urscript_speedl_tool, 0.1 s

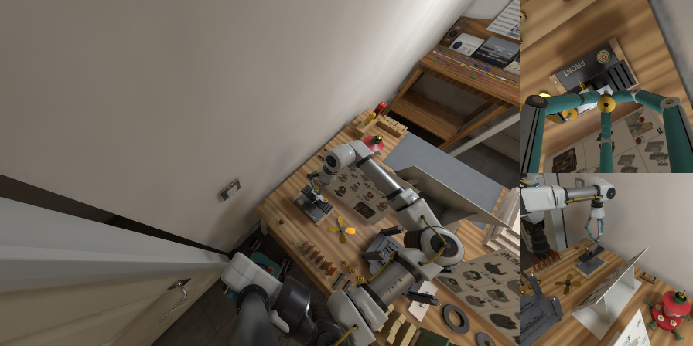R 284 821 346, 0 100 1, 30 -1 95, 19, tips 0 -15 199, 13 8 199, -15 8 199. Base. Camera 1023, 0 88 47, 100 0 0

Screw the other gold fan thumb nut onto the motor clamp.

speedl(in_tool([0.000, -0.004, 0.024, 0.00, 0.00, 0.00]), a=5)
rq_move(249)
set_thumb([0.000, 0.000, 0.000])
set_index([0.000, 0.000, 0.000])
set_middle([0.000, 0.000, 0.000])
set_base([0.000, 0.000, 0.00])
